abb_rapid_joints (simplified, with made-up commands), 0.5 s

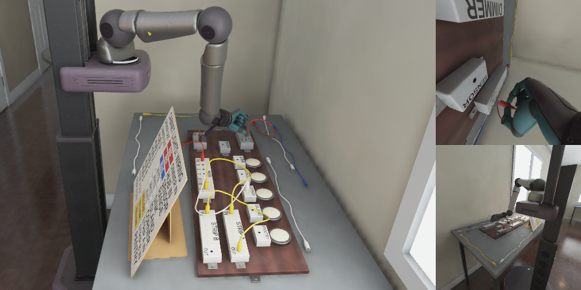R joints 33 81 19 108 120 53 93, 535 46 878, 86 0 -51, 2 100 2, 1, tips 18 34 106, 19 56 108, 6 45 65, -10 42 58, -21 41 53. Torso joints 853. Base. Camera 223 -1281 1510, 13 88 -46, 99 -11 6
MoveAbsJ [33.2,80.9,19.2,107.9,119.7,52.7,92.8], v10, fine, tool0;
g_MoveTo 1.1;
Set_thumb [17.7,34.3,106.2];
Set_index [18.8,56.1,108.1];
Set_middle [6.4,44.7,64.8];
Set_ring [-10.0,42.4,57.8];
Set_little [-21.4,41.0,52.9];
Set_torso [853.1];
Set_base [0.0,0.0,0.0];

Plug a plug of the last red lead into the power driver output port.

MoveAbsJ [33.3,81.9,18.9,107.3,119.4,53.5,92.1], v10, fine, tool0;
g_MoveTo 0.6;
Set_thumb [18.2,37.4,104.3];
Set_index [19.5,51.6,105.5];
Set_middle [6.4,44.7,64.4];
Set_ring [-10.1,42.4,57.2];
Set_little [-21.0,41.0,53.1];
Set_base [0.0,-0.1,0.0];
